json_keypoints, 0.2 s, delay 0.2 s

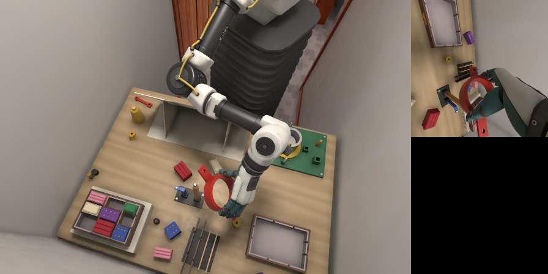R 332 -584 247, -52 -33 -78, 78 -56 -28, 96, tips 15 -6 125, 21 109 123, 4 109 124, -12 106 122, -28 100 104. Base. Camera 418 -744 953, -32 30 -90, 69 72 -1
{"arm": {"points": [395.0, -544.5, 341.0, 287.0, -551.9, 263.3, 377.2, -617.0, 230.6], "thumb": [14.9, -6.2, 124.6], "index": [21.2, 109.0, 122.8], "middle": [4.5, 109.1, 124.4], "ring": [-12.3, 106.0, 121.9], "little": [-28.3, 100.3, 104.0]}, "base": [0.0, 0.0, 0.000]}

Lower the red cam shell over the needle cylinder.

{"arm": {"points": [403.5, -491.9, 326.1, 299.0, -520.6, 252.4, 390.6, -551.3, 210.0], "thumb": [12.8, 36.9, 124.7], "index": [18.6, 84.6, 128.1], "middle": [5.9, 95.9, 125.5], "ring": [-10.5, 96.8, 123.9]}, "base": [0.1, 0.2, 0.000]}
